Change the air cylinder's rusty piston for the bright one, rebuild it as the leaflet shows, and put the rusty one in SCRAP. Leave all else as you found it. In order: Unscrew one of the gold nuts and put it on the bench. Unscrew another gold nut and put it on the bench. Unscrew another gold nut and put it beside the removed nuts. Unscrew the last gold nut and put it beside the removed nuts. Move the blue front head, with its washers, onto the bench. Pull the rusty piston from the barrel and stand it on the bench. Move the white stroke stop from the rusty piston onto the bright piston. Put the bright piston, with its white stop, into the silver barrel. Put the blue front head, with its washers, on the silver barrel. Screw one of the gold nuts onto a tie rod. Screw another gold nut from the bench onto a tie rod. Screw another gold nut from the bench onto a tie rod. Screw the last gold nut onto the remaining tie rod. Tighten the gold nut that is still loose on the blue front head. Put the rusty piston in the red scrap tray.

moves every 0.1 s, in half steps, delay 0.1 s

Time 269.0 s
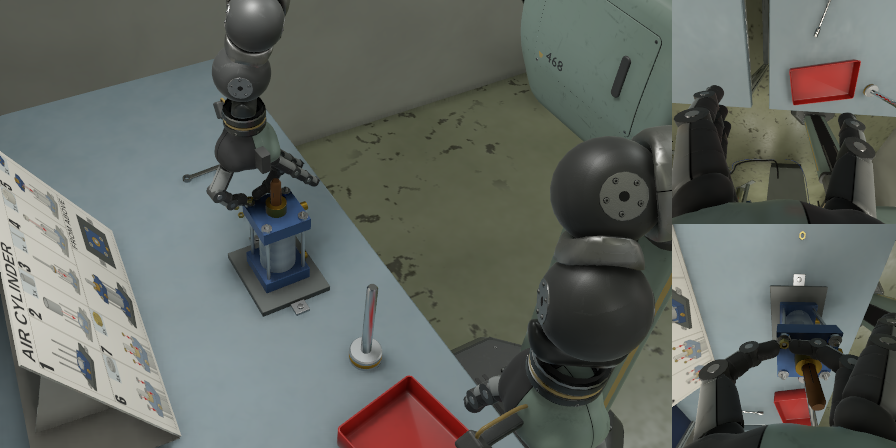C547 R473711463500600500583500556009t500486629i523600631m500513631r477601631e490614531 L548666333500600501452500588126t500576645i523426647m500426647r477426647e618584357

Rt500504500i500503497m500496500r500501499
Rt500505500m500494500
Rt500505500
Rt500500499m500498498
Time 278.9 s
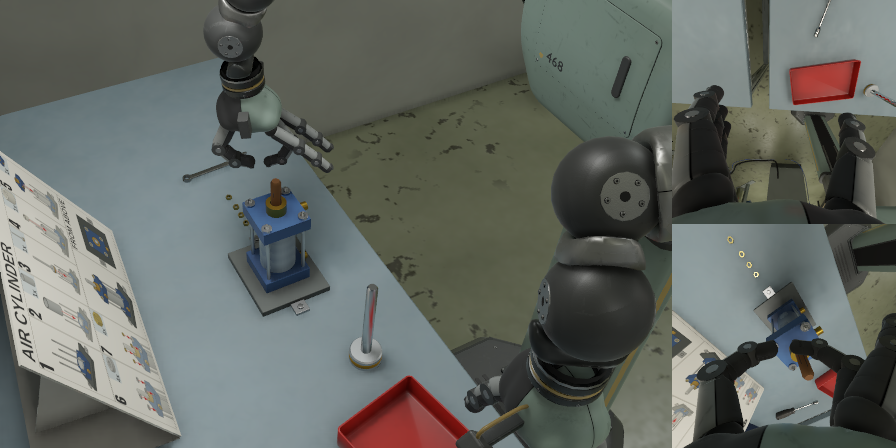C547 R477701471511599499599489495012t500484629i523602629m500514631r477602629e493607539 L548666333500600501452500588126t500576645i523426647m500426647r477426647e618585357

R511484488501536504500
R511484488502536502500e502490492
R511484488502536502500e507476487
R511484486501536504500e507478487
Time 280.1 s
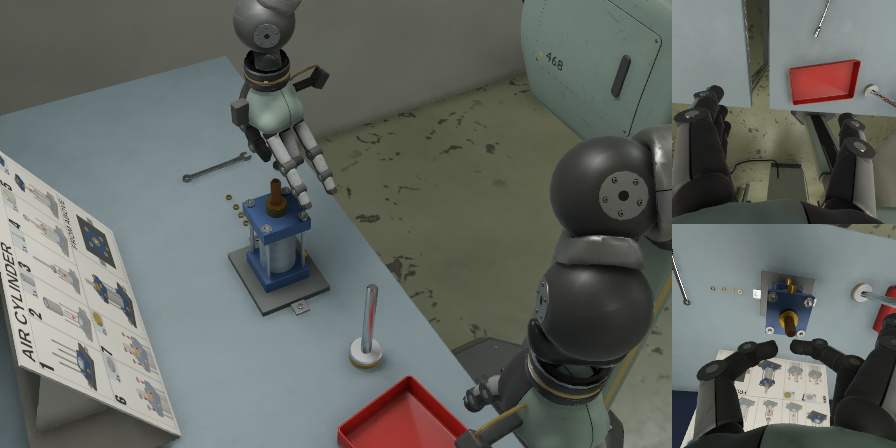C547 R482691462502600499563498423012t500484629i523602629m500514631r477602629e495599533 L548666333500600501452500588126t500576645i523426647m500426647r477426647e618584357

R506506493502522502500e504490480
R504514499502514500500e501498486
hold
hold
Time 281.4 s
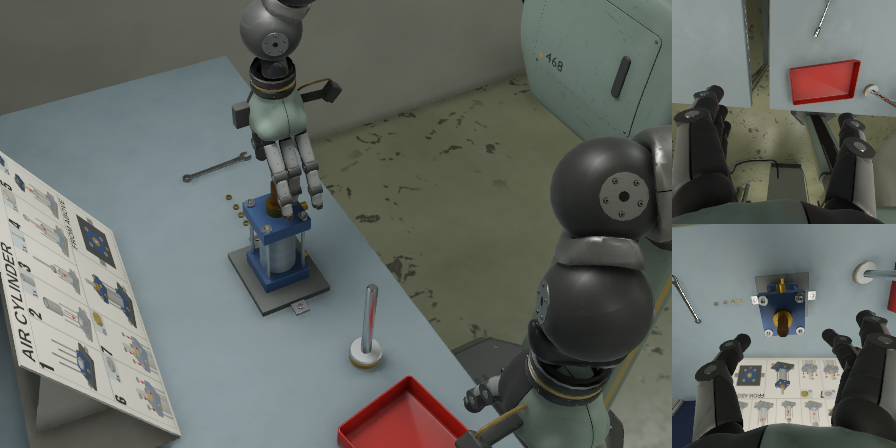C547 R483692460500600500548500412101t500442649i523581643m500561649r477581643e497597529 L548666333500600501452500588126t500576645i523426647m500426647r477426647e618585357

hold
Ri500499501r500499501
R502508502t500501500i500496501m500497500r500496501
R502528502t500505499i500492500m500493500r500492500
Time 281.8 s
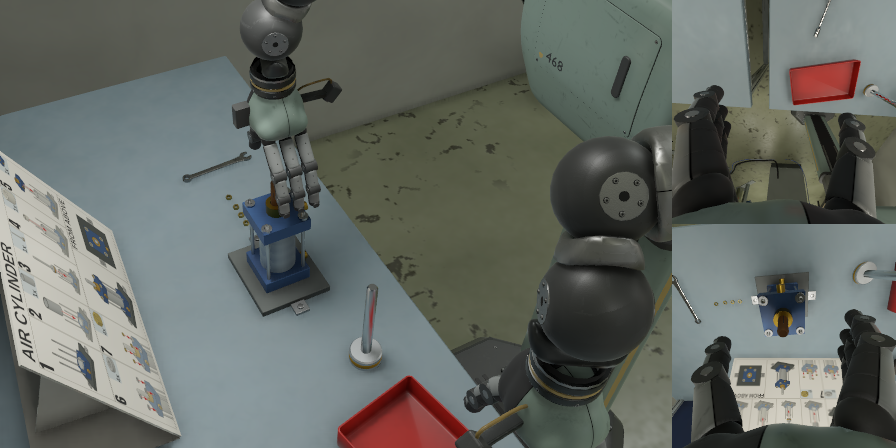C547 R483692460500600500548500412126t500426645i523574646m500574646r477575646e497597529 L548666333500600501452500588126t500576645i523426647m500426647r477426647e618585357

R500548502t500509500i500490500m500491500r500490500
R499560504t500510500i500490500m500490500r500490500
R501564504t500510500i500490500m500490500r500490500
R502558502t500508500i500490500m500490500r500490500e488528489
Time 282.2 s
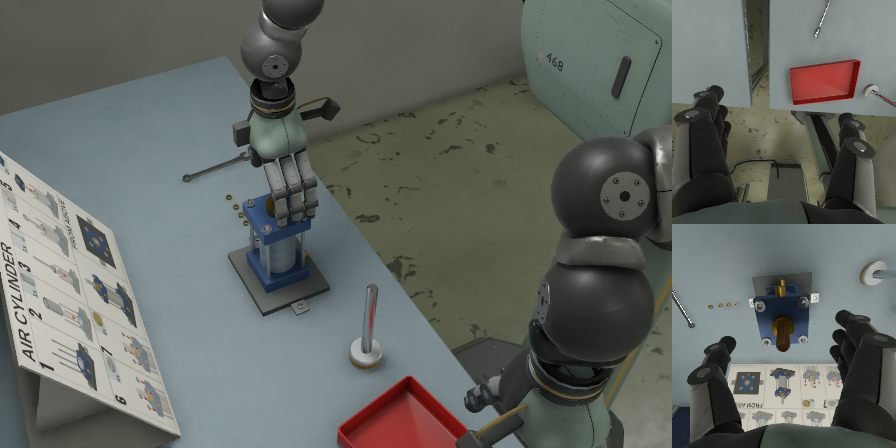C547 R483702460500600501548500412112t500434645i523563647m500563647r477564647e494603528 L548666333500600501452500588126t500576645i523426647m500426647r477426647e618585357

R502546502t500506500i500496500m500496500r500496500
R504534503t500506500i500496500m500496500r500496500
R504524503t500498500i500498500m500498500r500499500
R502510502t500496499i500500499m500499500r500500499
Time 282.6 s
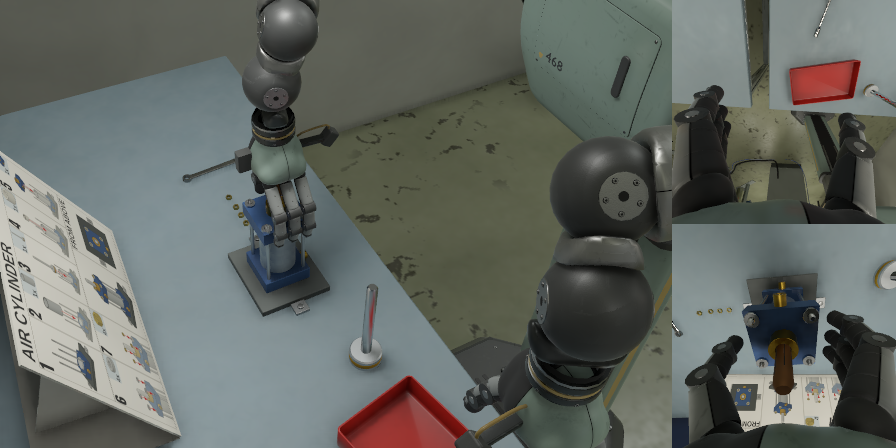C547 R483713460500600501548500412095t500442646i523555647m500555647r477556647e492608526 L548666333500600501452500588126t500576645i523426647m500426647r477426647e618584357

Rt500499499i500499500m500499500r500498500
Rt500505499
Rt500505500i500497500m500498500
Rr500498500
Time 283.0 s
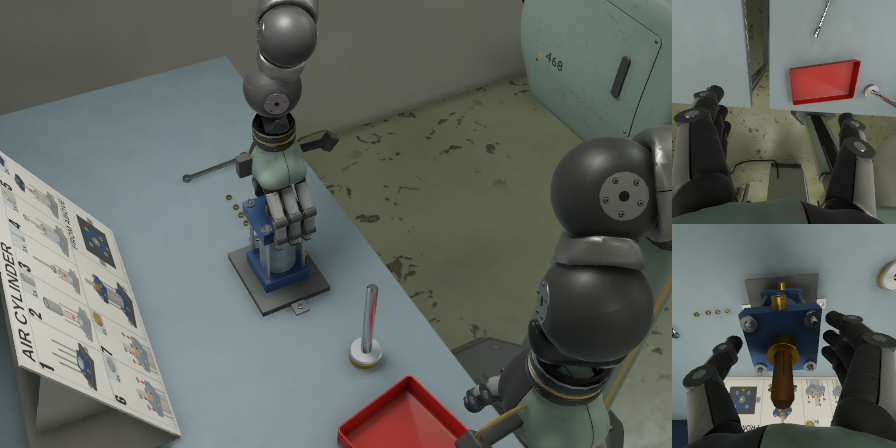C547 R483714460500600501548500412095t500441645i523554647m500554647r477554647e491609526 L548666333500600501452500588126t500576645i523426647m500426647r477426647e618584357

Rt500505500i500495500m500495500r500495500
Ri500495500m500495500
Rt500504500i500494500m500495500r500495500
Rt500503500i500495500m500495500r500495500
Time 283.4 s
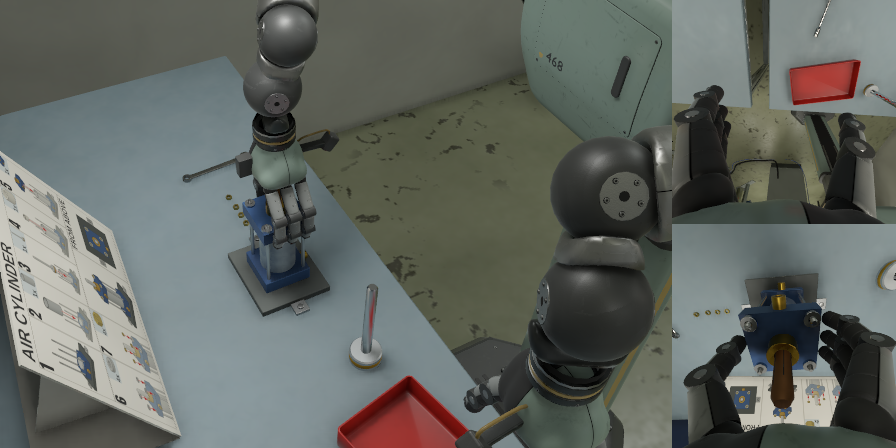C547 R483714460500600500548500412085t500447645i523549646m500550647r477550647e491609526 L548666333500600501452500588126t500576645i523426647m500426647r477426647e618584357

Rt500503500i500495500m500495500r500495500
Rt500504500i500495500m500495500r500495500
Rt500504500i500495500m500495500r500495500
Rt500505500i500501500m500495500r500495500
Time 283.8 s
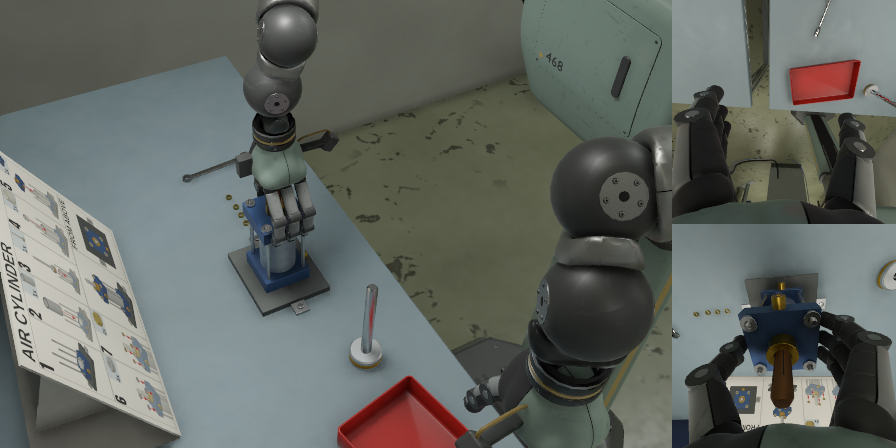C547 R483714460500600500548500412077t500450645i523544646m500545647r477545647e492609526 L548666333500600501452500588126t500576645i523426647m500426647r477426647e618584357

Rt500504500i500498500m500498500r500498500
Rt500514500i500493500m500494500r500494500
Rt500523498i500487499m500489499r500489499
Rt500525497i500486499m500487499r500487499
Rt500526496i500484498m500485498r500485498
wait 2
R502492502
R502486502
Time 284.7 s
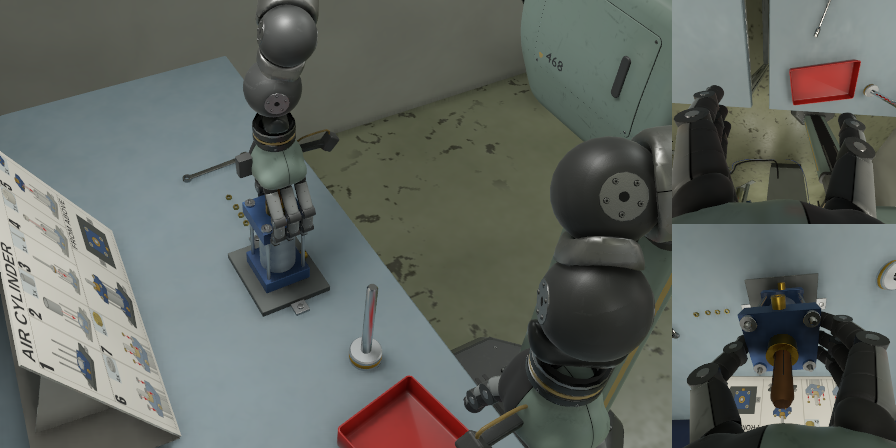C547 R483714460500600501548500412072t500453645i523543646m500543646r477543646e492609526 L548666333500600501452500588126t500576645i523426647m500426647r477426647e618584357

R502478502
R502472502
R502464502
R502462502
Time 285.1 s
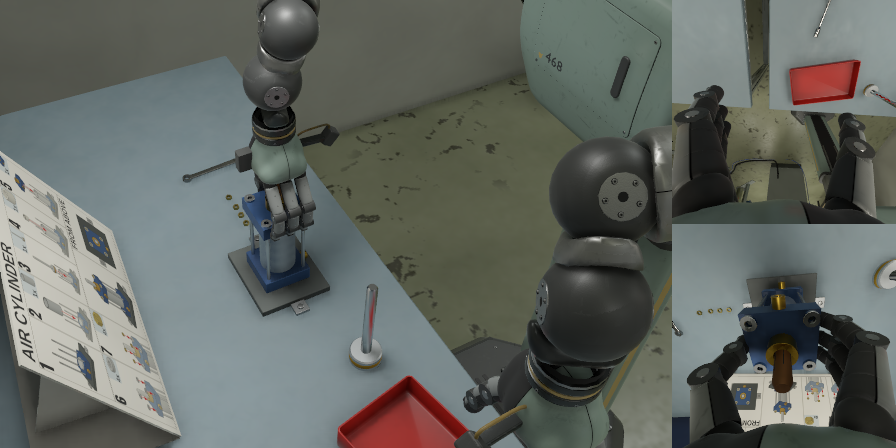C547 R483711460500600501548500412072t500453645i523543646m500543646r477543646e492607526 L548666333500600501452500588126t500576645i523426647m500426647r477426647e618584357

R501460504
R501458504
R500454502e510476500
R502448500e512472500
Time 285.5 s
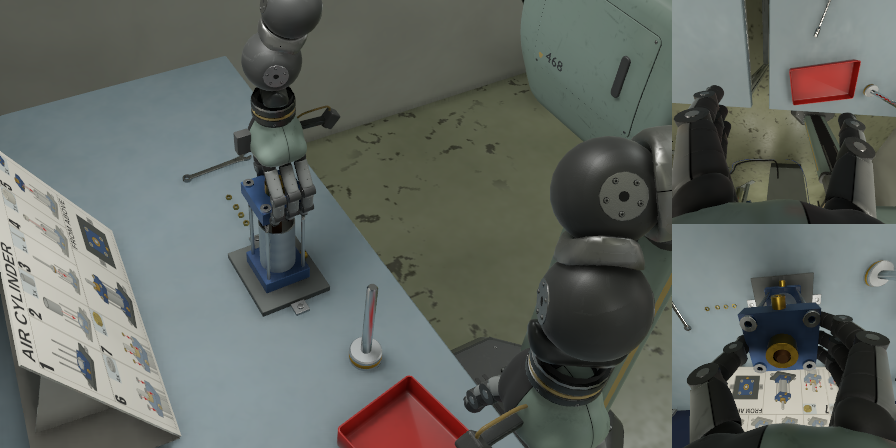C547 R483703460500600500548500412072t500453645i523543646m500543646r477543646e494603528 L548666333500600501452500588126t500576645i523426647m500426647r477426647e618584357

R502446500e514472501
R502446502e514474503
R501448504e512476502
R497452504e510480500
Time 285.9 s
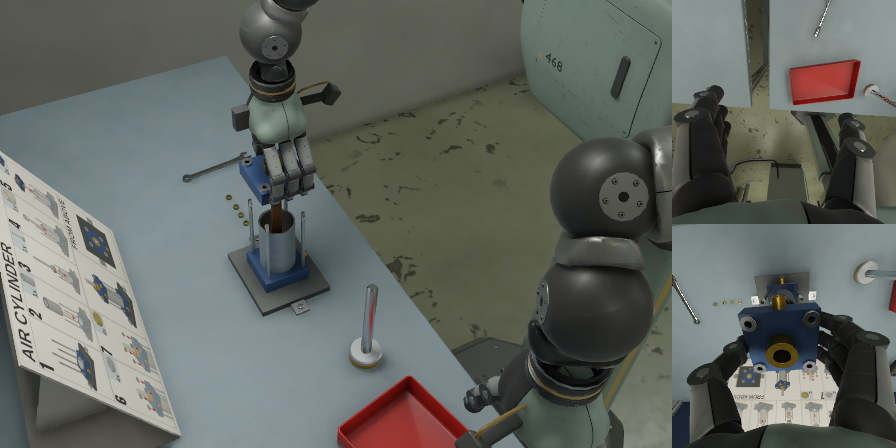C547 R483692460500600500548500412072t500453645i523543646m500543646r477543646e497597530 L548666333500600501452500588126t500576645i523426647m500426647r477426647e618585357

R489460506e508484500
R482468509e506488499
R475484513e502496500
R468496516e498504500
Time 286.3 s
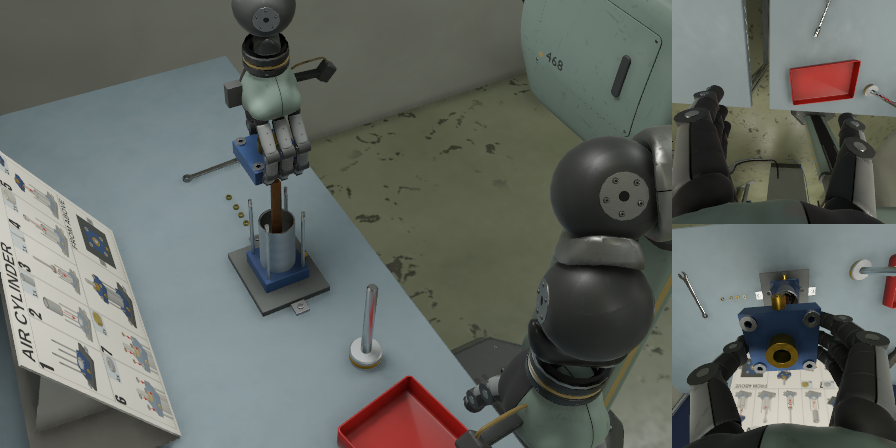C547 R481684461500600500548500412072t500453645i523543646m500543646r477543646e499593531 L548666333500600501452500588126t500576645i523426647m500426647r477426647e618584357

R462506517e496508497
R460512518e495510497
R458516518e493514496
R453518519e491516494
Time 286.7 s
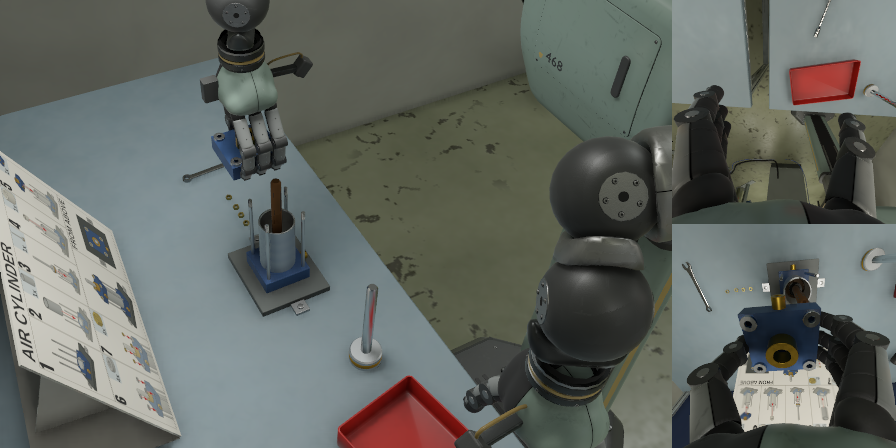C547 R472685464501600500548500412072t500453645i523543646m500543646r477543646e498595532 L548666333500600501452500588126t500576645i523426647m500426647r477426647e618584357

R451520521e491516492
R449522522e490518490
R444524523500500502500e490520488
R442526523e489522485
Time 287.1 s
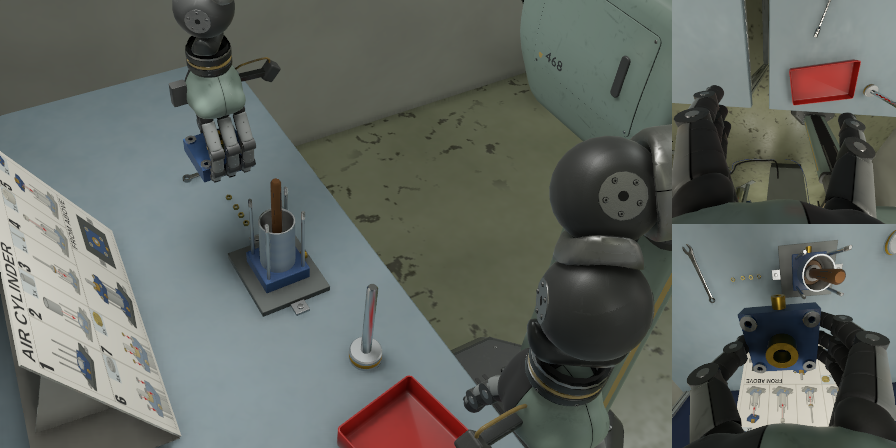C547 R461691468501600500548500412072t500453645i523543646m500543646r477543646e496598531 L548666333500600500452500588126t500576645i523426647m500426647r477426647e618584357

R440534524e488526481
R444542523e481542482
R453552519e479554483
R464560517
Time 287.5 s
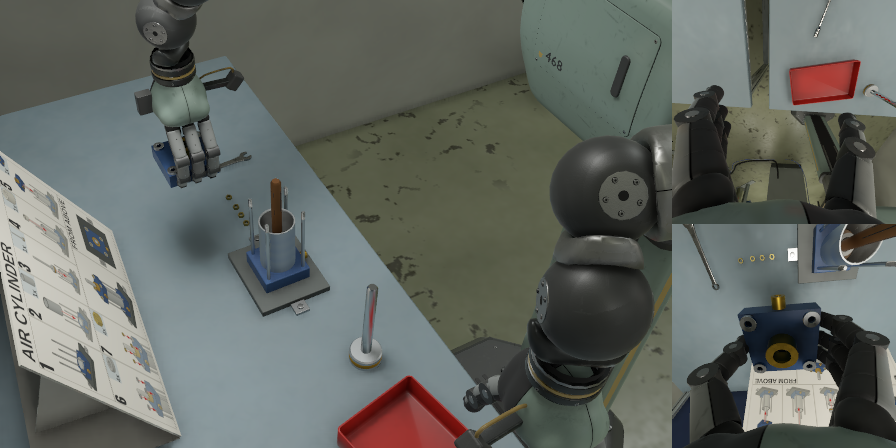C547 R447699473500600500548500412072t500453645i523543646m500543646r477543646e493605529 L548666333500600500452500588126t500576645i523426647m500426647r477426647e618584357

R477564512e482556486
R486564507e484556489
R497562505
R502558502
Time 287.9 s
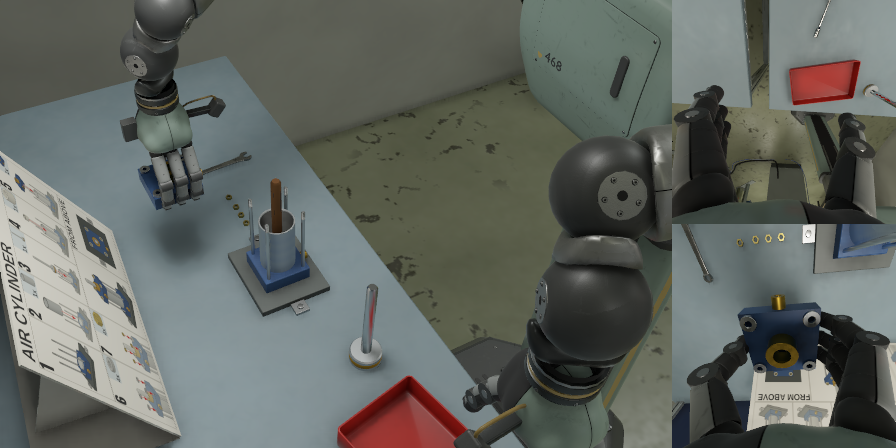C547 R441714475500600500548500412072t500453645i523543646m500543646r477543646e489617527 L547666333500600500452500588126t500576645i523426647m500426647r477426647e618584357

R504554501
R502550500e492550488
R502546500e494546491
R504544503500498500500e496534489
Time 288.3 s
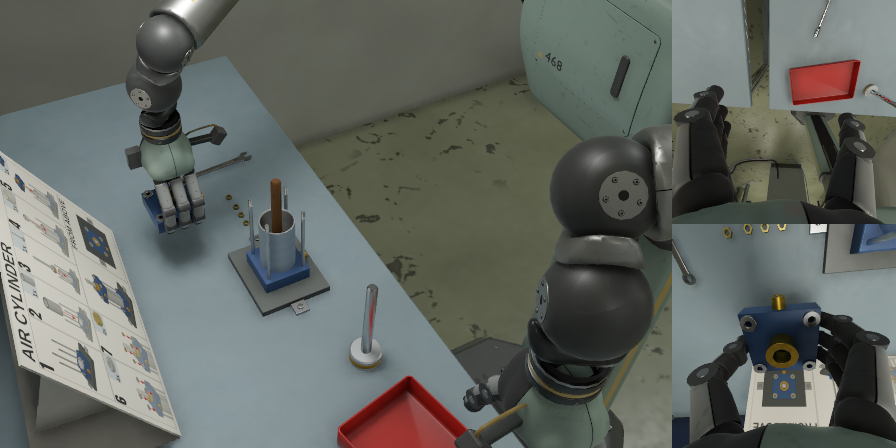C547 R441727475500600500548500412072t500453645i523543646m500543646r477543646e487626526 L548666333500600500452500588126t500576645i523426647m500426647r477426647e618584357

R504536503e499526485
R504532503e498524487
R504528503e498520487
R502524500
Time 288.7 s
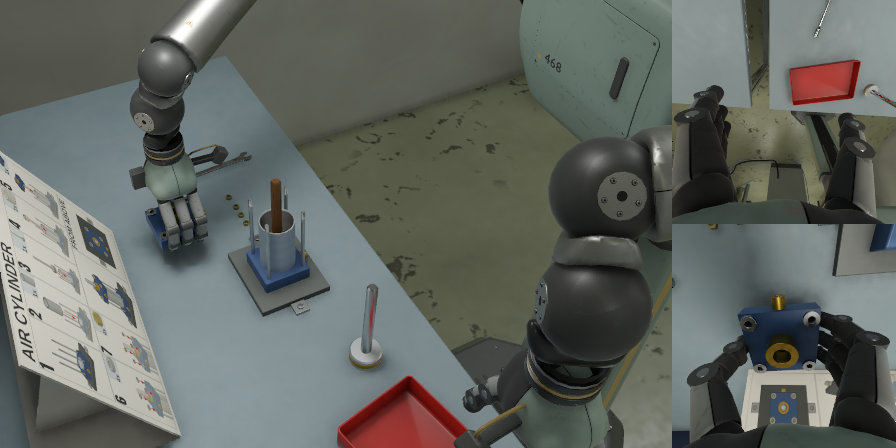C547 R441737475500600501549500413072t500453645i523543646m500543646r477543646e487632525 L548666333500600500452500588126t500576645i523426647m500426647r477426647e618585357

R504524501
R502516500
R502508502
hold
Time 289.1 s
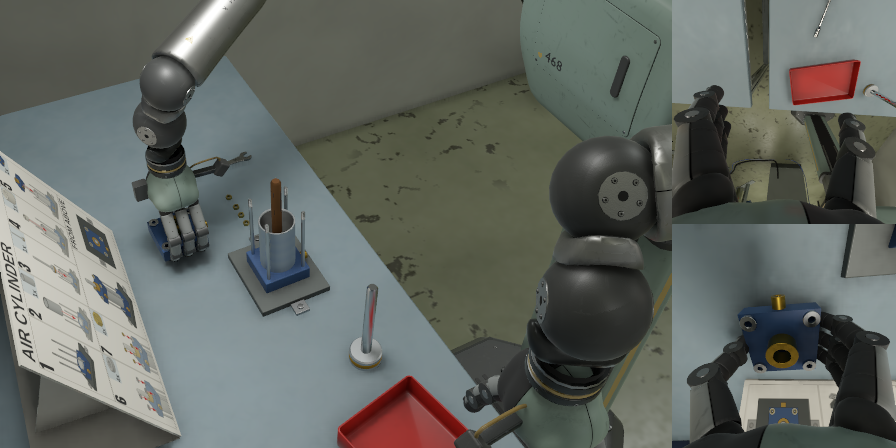C547 R441743475500600501548500413072t500453645i523543646m500543646r477543646e487635523 L548666333500600501452500588126t500576645i523426647m500426647r477426647e618584357

hold
R504494501
hold
R502498500
R502502502
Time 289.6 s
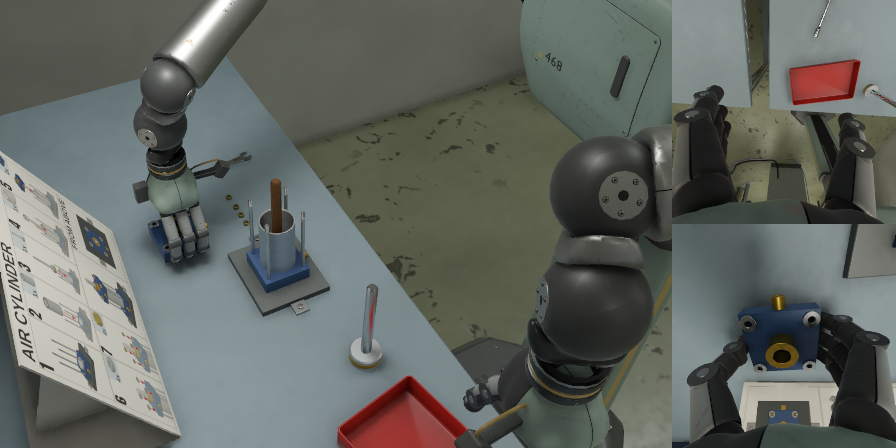C547 R441743475500600500549500413072t500453645i523543646m500543646r477543646e487636523 L548666333500600500452500588126t500576645i523426647m500426647r477426647e618584357

R504504503
R504504503
R502504500
R502506500
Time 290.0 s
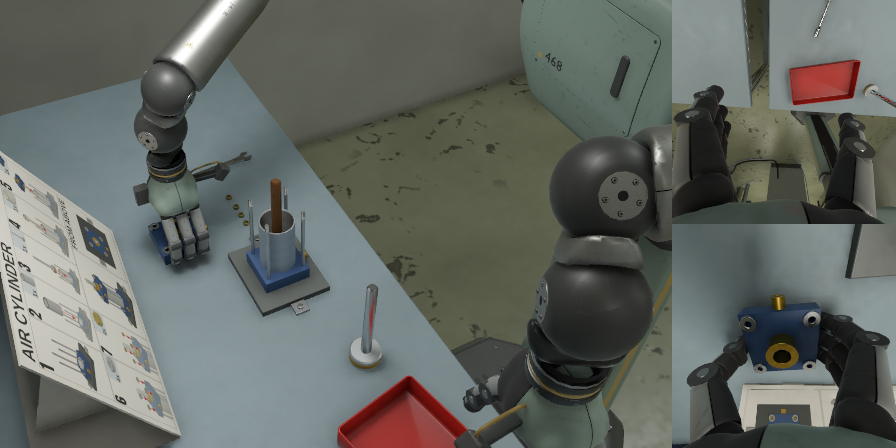C547 R441745475500600500548500413072t500453645i523542646m500543646r477543646e487637523 L548666333500600500452500588126t500576645i523426647m500426647r477426647e618584357

R502496502
hold
R502496502
hold
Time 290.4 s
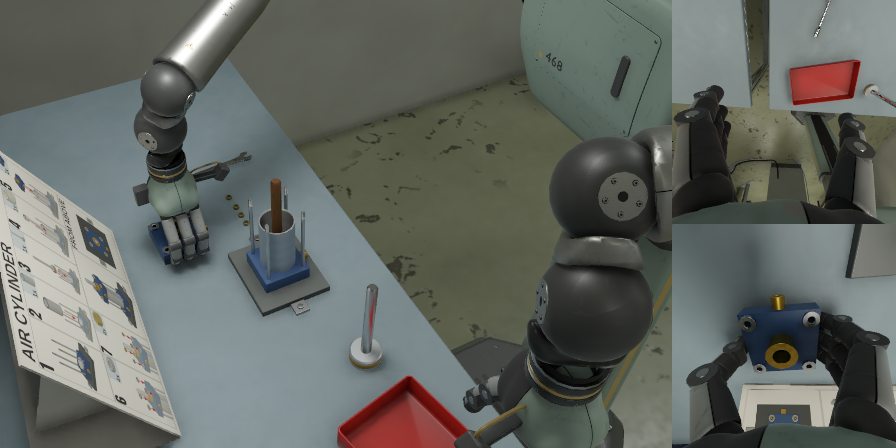C547 R441745475500600501549500413072t500452645i523542646m500542646r477542646e487637523 L547666333500600501452500588126t500576645i523426647m500426647r477426647e618584357

hold
hold
R502498500t500524497i500489500m500487499r500489500
Rt500512501i500502502m500496502r500502502
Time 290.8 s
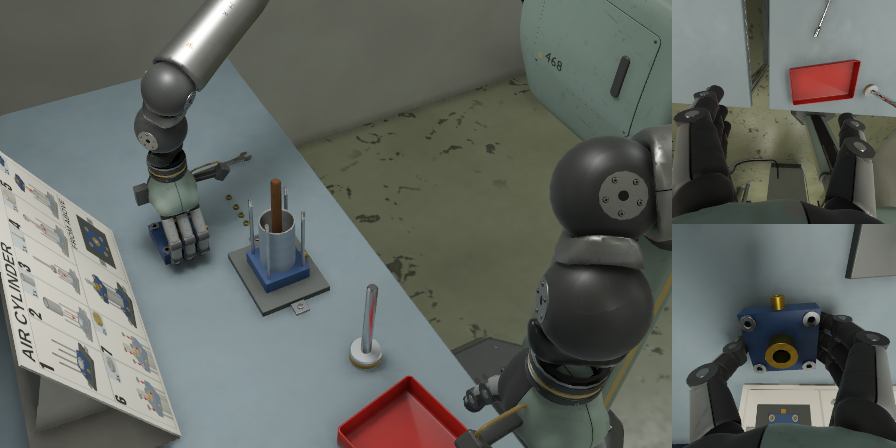C547 R441745475500600500549500413072t500452645i523542646m500542646r477542646e487637523 L548666333500600500452500588126t500576645i523426647m500426647r477426647e618584357

Rt500496505i500526501m500508503r500526501
Rt500481503i500544493m500524502r500544493
R504500503t500472499i500546486m500527499r500546486
Ri500530486
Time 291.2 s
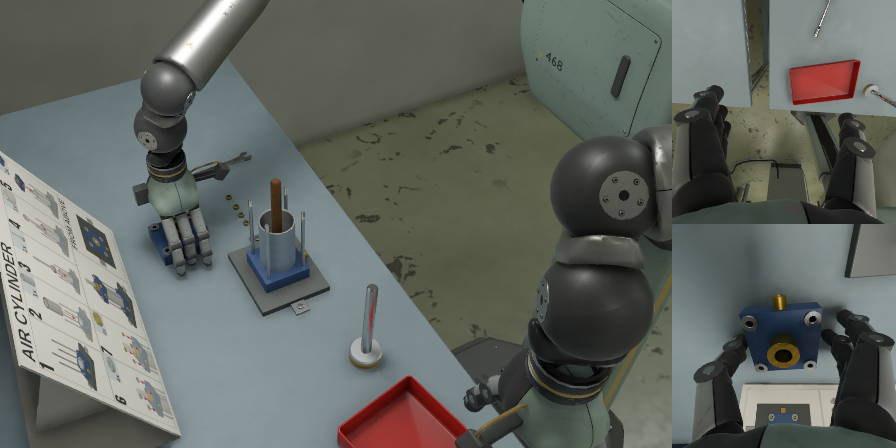C547 R441744475500600500549500413098t500443649i523575645m500559650r477576646e487637523 L548666333500600500452500588126t500576645i523426647m500426647r477426647e618584357

Ri500515491m500510497r500516489
Rt500495498i500510493r500511491
Rt500496498i500507494
R502488502t500500499m500498500
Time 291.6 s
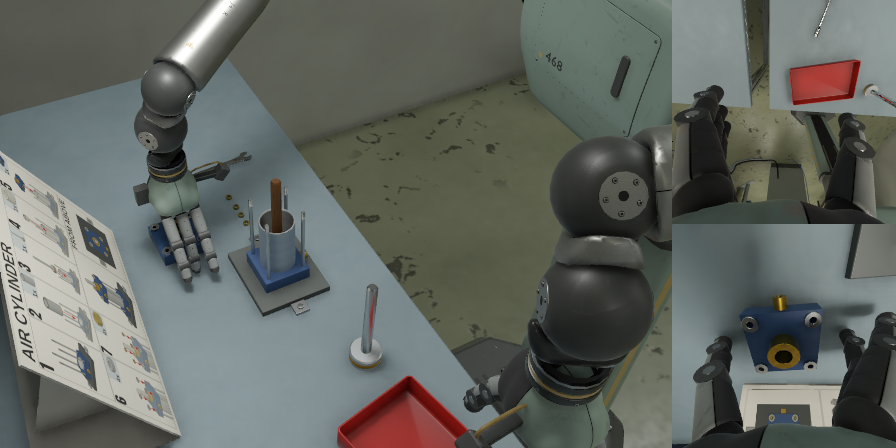C547 R441745475500600500549500413126t500427646i523600632m500573647r477600631e487637523 L548666333500600500452500588126t500576645i523426647m500426647r477426647e618584357

R502462500t500504499m500494500
R502432500t500508500m500491500
R502412502498496500500t500510500m500490500
R502400502498494500500t500510500m500490500
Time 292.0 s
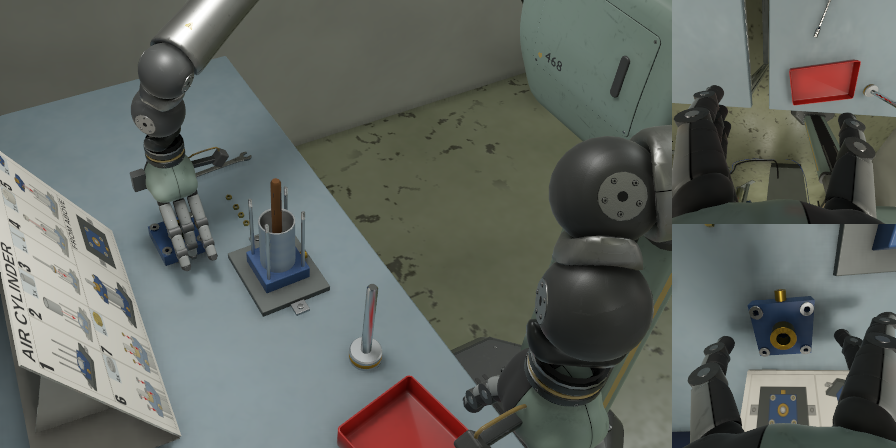C547 R441734475500600500549500413116t500432645i523598633m500565647r477602629e487632525 L548666333500600501452500588126t500576645i523426647m500426647r477426647e618584357

R504396503498494498500t500509500m500490500
R506400501498496498500t500507500m500489500e510444502
R515410497498496498500t500506500m500489500
R526424493500496498500t500506500m500489500
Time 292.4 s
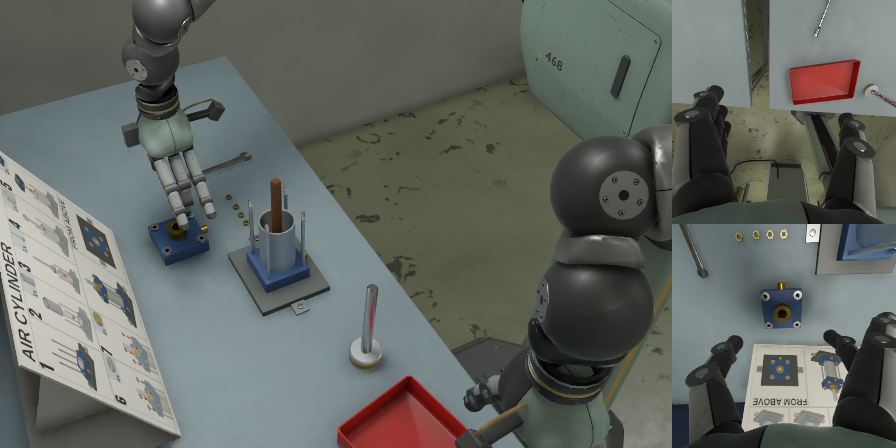C547 R441713475501600498552498415093t500442646i523598633m500553647r477602629e488620529 L548666333500600501452500588126t500576645i523426647m500426647r477426647e618584357

R539434490500496500500t500507499m500489500
R550444484498496500500t500508499m500489500e511464508
R564458478498496498500t500508500m500488500e514460503
R579466475498494498500t500509500m500488500e512468502
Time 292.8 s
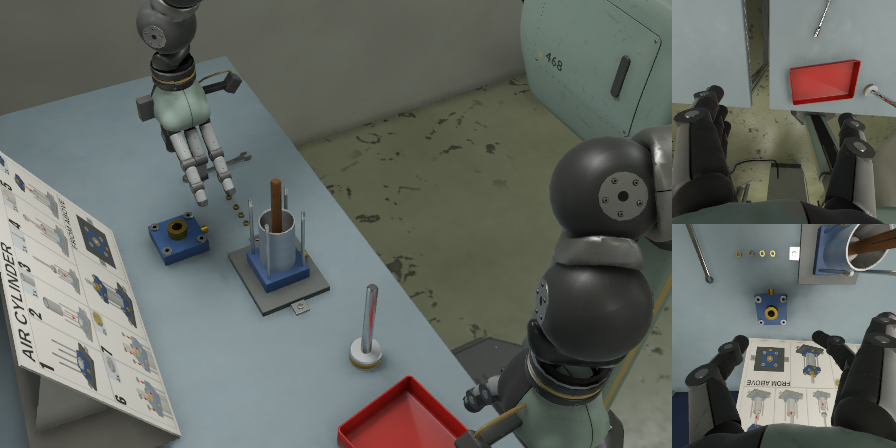C547 R450699471501600497555497417072t500449645i523598633m500539647r477602629e491611533 L548666333500600501452500588126t500576645i523426647m500426647r477426647e618584357

R590472469498494498500t500509500m500488500e507480506
R592476468498494498500t500509500m500488500e508478500
R590478469498494498500t500509500m500494500e514468493
R579480475498496498500t500510500m500495500e510476490
